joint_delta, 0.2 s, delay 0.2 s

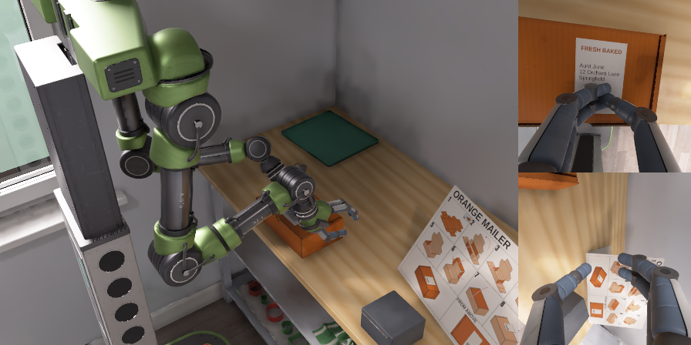R joints -3 -17 123 -6 -91 4, 488 -231 188, 82 -9 -57, 57 4 82, 37, tips 0 -28 146, 12 27 147, -12 27 146. L joints -28 -6 102 34 -61 107, 459 -24 101, 32 -6 -95, 4 -100 8, 0, tips 0 -1 141, 12 0 144, -12 0 143. Torso joints 742. Base. Camera -258 -1206 1296, 36 71 -60, 87 -49 -6

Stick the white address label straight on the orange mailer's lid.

R500500499500500500501t500500500i500500500m500500500 L499499481506516488500t500502500i500499500m500497502 B500500500
